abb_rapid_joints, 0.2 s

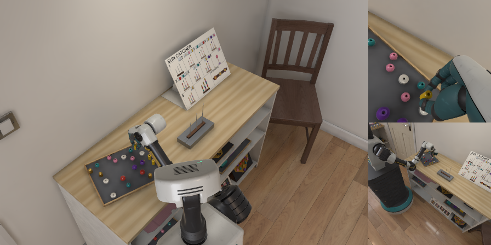R joints 44 7 96 13 -95 7, 617 -245 890, 1 14 -99, 100 -1 0, 2, tips 15 34 124, 16 59 125, 7 44 64, -10 41 57, -22 41 52. Torso joints 257. Base. Camera -230 302 2063, 49 -50 -72, -71 -70 0
MoveAbsJ [43.8,7.1,95.8,12.9,-95.4,6.7], vmax, fine, tool0;
g_MoveTo 2.1;
Set_thumb [15.1,34.3,124.5];
Set_index [15.7,59.0,125.1];
Set_middle [6.9,43.8,64.3];
Set_ring [-9.7,41.0,57.3];
Set_little [-21.6,40.8,51.6];
Set_torso [257.2];
Set_base [0.0,0.0,0.0];

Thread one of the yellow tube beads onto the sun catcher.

MoveAbsJ [43.9,17.3,97.8,23.3,-97.1,8.6], vmax, fine, tool0;
g_MoveTo 0.0;
Set_thumb [16.6,43.3,122.2];
Set_index [16.9,50.7,122.4];
Set_middle [6.9,44.8,62.3];
Set_ring [-9.7,42.0,56.3];
Set_little [-21.4,41.0,51.2];
Set_base [0.1,0.0,0.0];
